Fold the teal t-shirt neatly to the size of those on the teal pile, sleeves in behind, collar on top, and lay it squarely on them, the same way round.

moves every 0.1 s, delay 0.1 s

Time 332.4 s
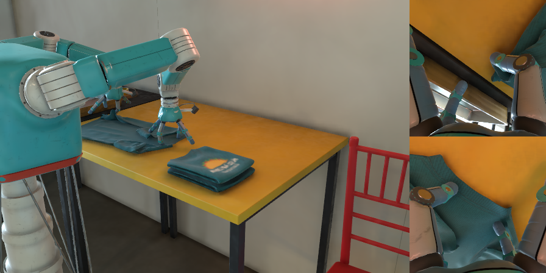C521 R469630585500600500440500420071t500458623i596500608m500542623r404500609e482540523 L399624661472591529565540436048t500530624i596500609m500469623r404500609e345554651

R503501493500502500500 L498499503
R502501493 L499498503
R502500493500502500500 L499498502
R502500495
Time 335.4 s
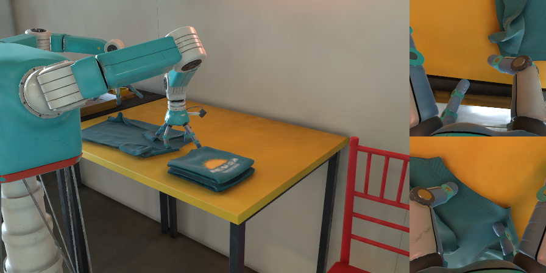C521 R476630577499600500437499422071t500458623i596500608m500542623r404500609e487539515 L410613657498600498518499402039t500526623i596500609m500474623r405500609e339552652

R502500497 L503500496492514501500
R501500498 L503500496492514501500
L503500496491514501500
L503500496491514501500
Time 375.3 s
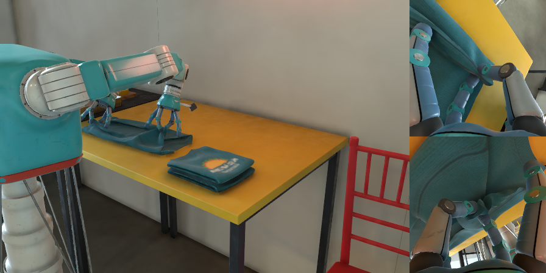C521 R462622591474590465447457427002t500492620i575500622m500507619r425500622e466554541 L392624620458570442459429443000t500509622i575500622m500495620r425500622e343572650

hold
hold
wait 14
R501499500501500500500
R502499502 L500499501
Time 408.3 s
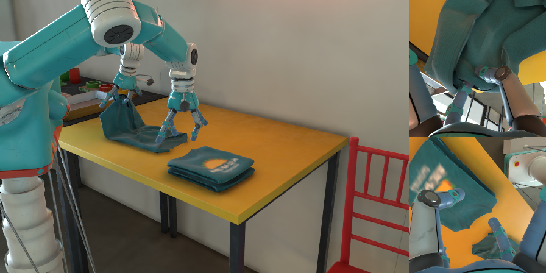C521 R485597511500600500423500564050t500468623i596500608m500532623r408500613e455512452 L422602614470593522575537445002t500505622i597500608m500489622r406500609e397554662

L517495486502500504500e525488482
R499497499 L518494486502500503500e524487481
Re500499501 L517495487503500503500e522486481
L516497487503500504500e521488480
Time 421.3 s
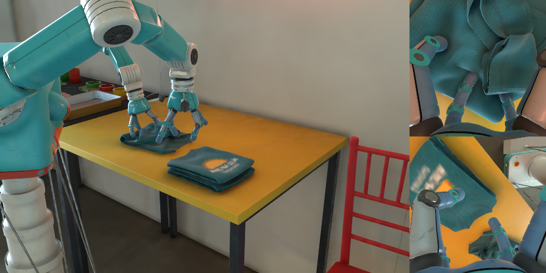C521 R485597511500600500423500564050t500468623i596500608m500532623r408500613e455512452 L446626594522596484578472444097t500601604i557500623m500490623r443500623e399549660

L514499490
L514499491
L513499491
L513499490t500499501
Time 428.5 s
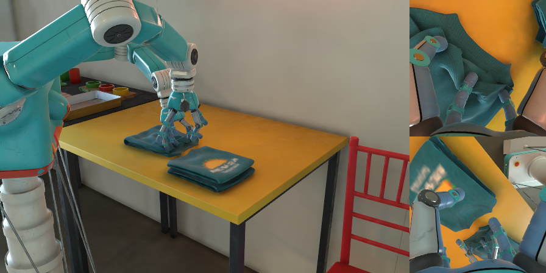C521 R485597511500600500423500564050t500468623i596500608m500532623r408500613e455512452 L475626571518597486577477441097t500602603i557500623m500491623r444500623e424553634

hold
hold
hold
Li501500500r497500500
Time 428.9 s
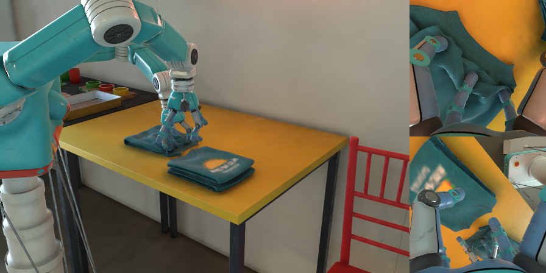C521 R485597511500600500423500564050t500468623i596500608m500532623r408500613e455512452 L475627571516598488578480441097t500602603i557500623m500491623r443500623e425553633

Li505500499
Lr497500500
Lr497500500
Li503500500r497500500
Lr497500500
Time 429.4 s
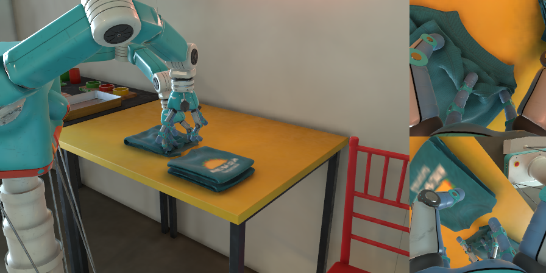C521 R485597511500600500423500564050t500468623i596500608m500532623r408500613e455512452 L475627571516598488578480441097t500602603i562500623m500491623r440500623e425553633

Li502500500r497500500
L499499500i502500500r497500500
Li502500500r497500500
Li502500500r497500500
Li502500500
Li502500500
Li502500500
Li502500500
Li504500499
Li504500499
Li504500499
hold
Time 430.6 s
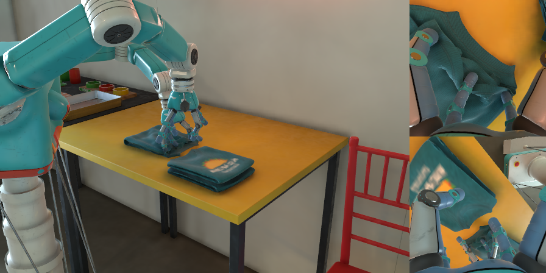C521 R485597511500600500423500564050t500468623i596500608m500532623r408500613e455512452 L475627571516598488578480441097t500602603i571500622m500491623r437500624e425553633

Li503500499
hold
hold
Li502500500
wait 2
L499492500499500499500i502500499
L500484499499500498500i502500499
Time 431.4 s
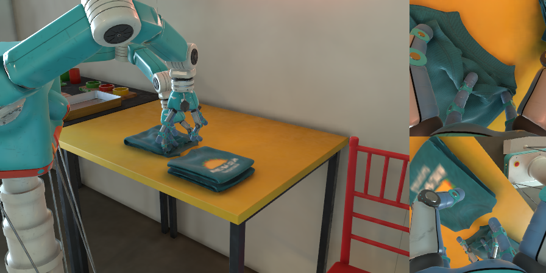C521 R485597511500600500423500564050t500468623i596500608m500532623r408500613e455512452 L475627571516598488578480441097t500602603i574500621m500491623r437500624e425553633

L501480499499500497500i502500499
L500481499498500497500
L500487500i501500500
hold
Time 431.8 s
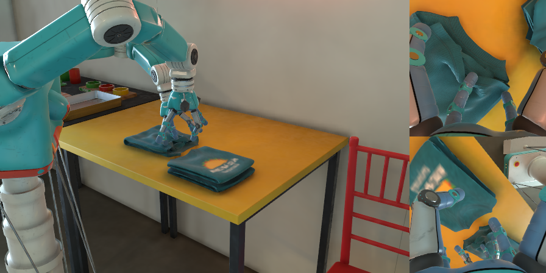C521 R485597511500600500423500564050t500468623i596500608m500532623r408500613e455512452 L476619571520597485577475441097t500602603i576500620m500491623r436500624e423550636

Li501500500
Li501500500
L499498500500500499500t500481515i520500488m500487501r479500493
L497497501499500498500t500460520m500478500r468500485
L496495503498500497500t500463517i515500490
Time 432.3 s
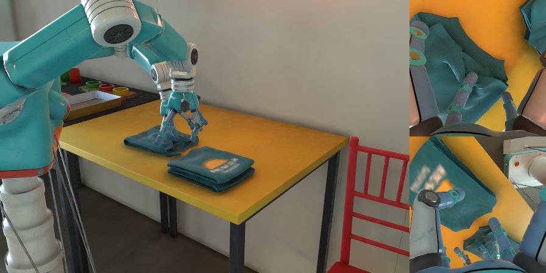C521 R485597511500600500423500564050t500468623i596500608m500532623r408500613e455512452 L476619571520597485577475441093t500592612i587500615m500486624r426500621e423550636

L495494504498500497500t500474506
L495494503498500497500t500484501
L495495502498500497500t500489500
L496494503498500496500t500488500r499500499
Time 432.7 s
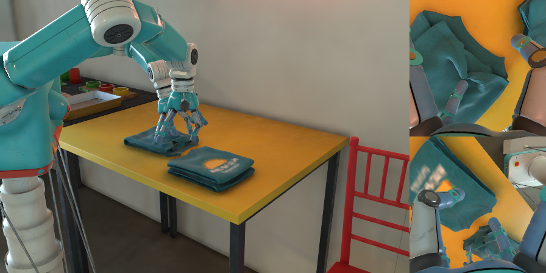C521 R485597511500600500423500564050t500468623i596500608m500532623r408500613e455512452 L474617572524595482576470442073t500556623i597500608m500469623r405500609e420549640

L496494504498500496500t500487500
L495494503498500497500t500488500
L495494503497500497500t500488500
L496495503497500497500t500494500m500501499
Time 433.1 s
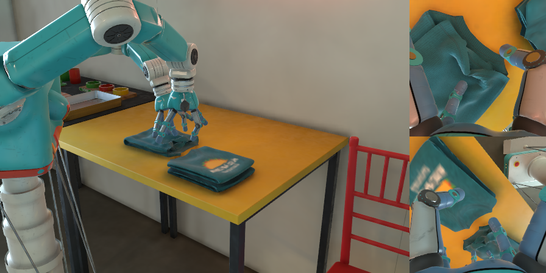C521 R485597511500600500423500564050t500468623i596500608m500532623r408500613e455512452 L473616574528594479574465443060t500543623i597500608m500469623r404500609e418548643

L497498502t500497499i499500501m500506498r501500501
L499501500500500499500t500497500i499500500m500499500r499500500
L499502499t500498500m500501500
L499502500t500494499i499500501m500505499r502500502
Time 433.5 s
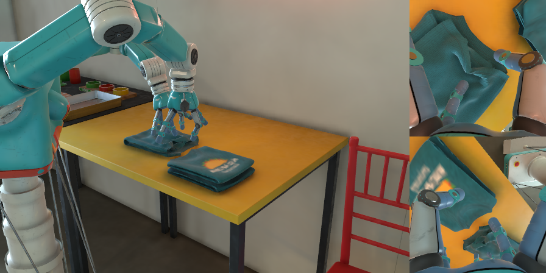C521 R485597511500600500423500564050t500468623i596500608m500532623r408500613e455512452 L472615574531592477573461444051t500535623i595500610m500471623r404500608e416549646

L499501500t500497500i502500498m500498500r501500500
Li502500498m500497501
Li503500497r499500499
hold
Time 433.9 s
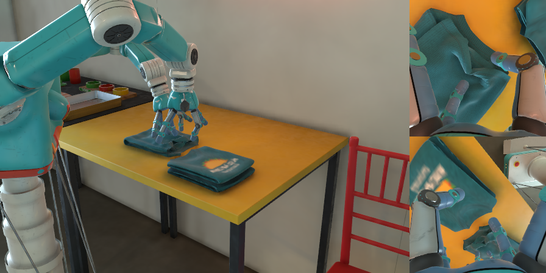C521 R485597511500600500423500564050t500468623i596500608m500532623r408500613e455512452 L472616574531592477573461444048t500532623i594500611m500471623r405500609e416549646

Li502500498
L500503498
L500509497e503502497
L500512497i502500498
L502510496
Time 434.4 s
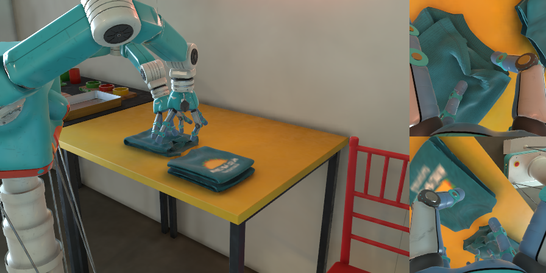C521 R485597511500600500423500564050t500468623i596500608m500532623r408500613e455512452 L472619574531592477573461444050t500532623i592500612m500469623r404500608e417550644

L504506494i502500498
L507502493i502500498
L509500493
L510499492
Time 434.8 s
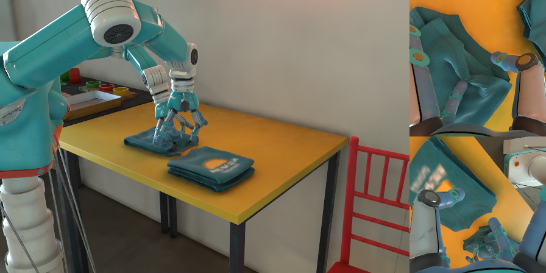C521 R485597511500600500423500564050t500468623i596500608m500532623r408500613e455512452 L474622571531592477573461444050t500532623i591500613m500469623r404500608e419552642

L510499493
L510500492i504500497
L509500493
L509500492
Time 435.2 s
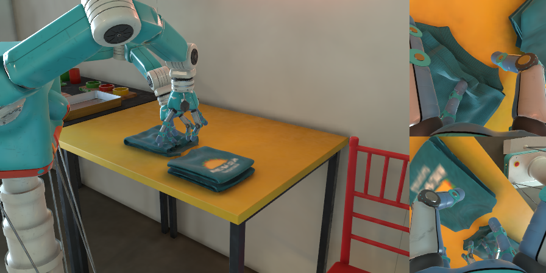C521 R485597511500600500423500564050t500468623i596500608m500532623r408500613e455512452 L479622568531592477573461444050t500532623i591500613m500469623r404500608e423553637

L509499493i503500497
L509500492i503500497
L510500493i503500497
L509500493
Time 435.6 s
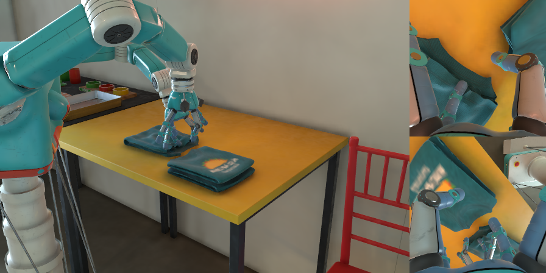C521 R485597511500600500423500564050t500468623i596500608m500532623r408500613e455512452 L483623564531592477573461444050t500532623i593500612m500469623r404500608e425555633

L505499496
hold
hold
hold
R496501507501501499500 L501491505501501505500
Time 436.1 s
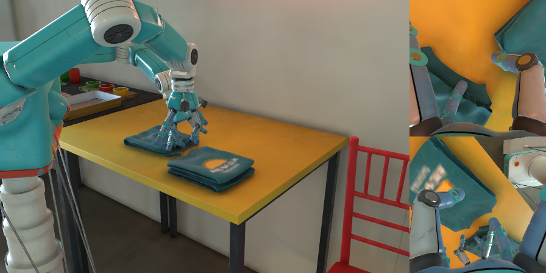C521 R485597511500600500423500564050t500468623i596500608m500532623r408500613e455512452 L485623563531592477573461444050t500532623i593500611m500469623r404500608e426555631

R493504514 L502484511501502509500
R490506520502501499500 L502480513501502511500
R489508523502502498500 L502482514501502511500
R487509526502503498500 L502487515501503511500
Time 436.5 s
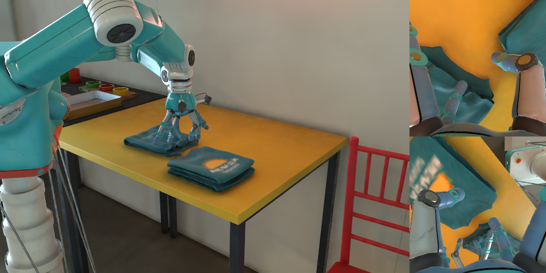C521 R483599518501600502424500565050t500468623i596500608m500532623r408500613e456513458 L486617567519596478576472442050t500532623i593500611m500469623r404500608e427552630

R486509529503503498500 L500493518501503510500
R486510531503503497500 L500496520502502510500
R486511531503503497500 L500497520502502510500
R485511532503503497500 L500496519501502509500
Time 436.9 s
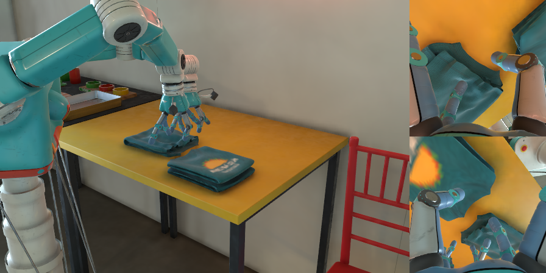C521 R479603529505600505427500568050t500468623i596500608m500532623r408500613e456513466 L487615574505598480577483439050t500532623i593500611m500469623r404500608e427552629

R485511532503503497500 L500497519501502509500
R485511531503503498500 L500497520501502510500
R486510529503502498500 L500496518502502509500
R487509526503502498500 L500497511501502505500
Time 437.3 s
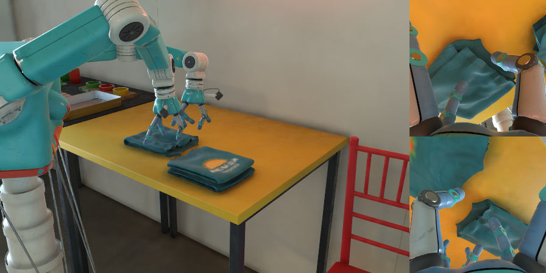C521 R473609544509599509430500571050t500468623i596500608m500532623r408500613e454516482 L488614584489598482577497436050t500532623i593500611m500469623r404500608e429553625

R488508524502502498500 L499498503
R490507521502502498500
R492505517502502498500
R495502509
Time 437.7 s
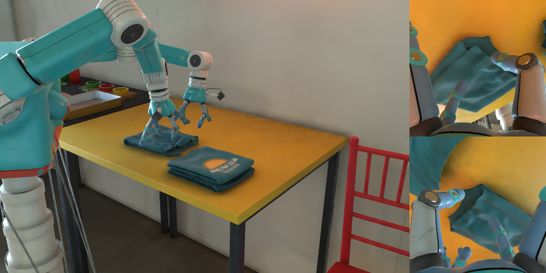C521 R469613555513599512432500573050t500468623i596500608m500532623r408500613e452518491 L488614586486598483576500435050t500532623i593500611m500469623r404500608e429553624

hold
hold
hold
hold
R499503501500501501500t500504500m500495500r495500496 L499503499502501500500t500498500m500501500
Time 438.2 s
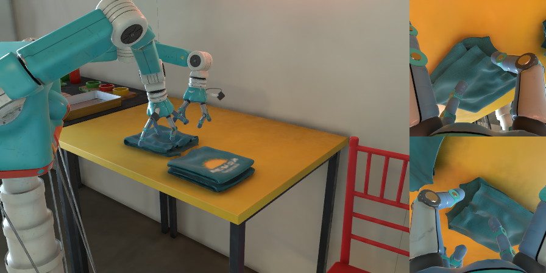C521 R468614556513598512433500574050t500468623i596500608m500532623r408500613e452518492 L488614586486598483576500435050t500532623i593500611m500469623r404500608e429553624

R498508502500502503500t500505500 L499508498504502499500t500497499i503500498m500506498r501500501
R498511503499503504500t500501500m500498500 L499510497505503499500t500498500i503500497m500501500r499500500
R498510503499503503500t500504499i500500501m500493498r499500499 L499510497505504499500t500498500m500505499r500500501
R497510503500503503500t500501500m500499500r499500499 L498510497505504499500t500500501m500498501r500500499
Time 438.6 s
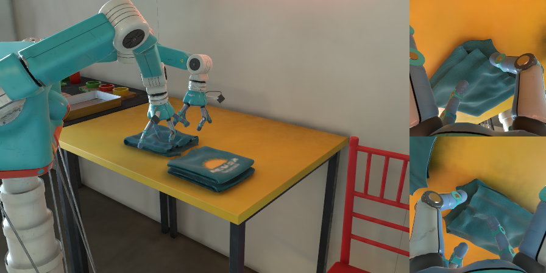C521 R468618557510599511435498576043t500472623i596500608m500528623r405500609e453523493 L488618585487599489573503432044t500530623i595500610m500472623r403500608e430554622

R497511502500503503500t500504499i499500501m500494498 L498510497505503499500r501500500
R498511503499503503500t500500501i499500500m500502501r498500498 L498510497505503499500r499500499
R499510503499503503500 L499510497504503499500m500499500r499500500
R498509502i501500499 L499510498
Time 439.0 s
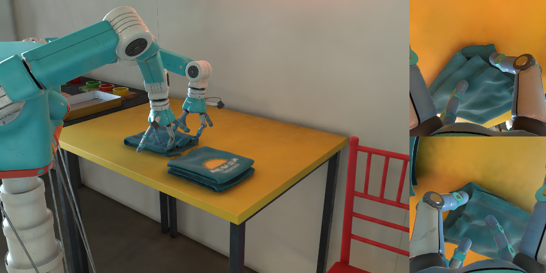C521 R467623559506599510439496579037t500474623i595500609m500525623r405500610e454528495 L487623584488599497570506429046t500530623i596500608m500470623r404500608e431556620

R499509500i501500500m500501500 L499509500
R500509500i501500500 L499508500
R499508500 L499508500
R499505499 L499505500
